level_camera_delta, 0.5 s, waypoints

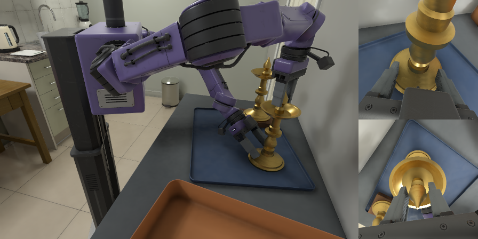R 308 263 576, 0 100 0, -79 0 -61, 39. L 291 461 592, 58 58 -58, -71 1 -70, 72. Base. Camera 1351, 0 50 87, 100 -1 0

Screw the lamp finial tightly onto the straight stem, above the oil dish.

R501501499500362500500 L501506500501500501499 B500500500
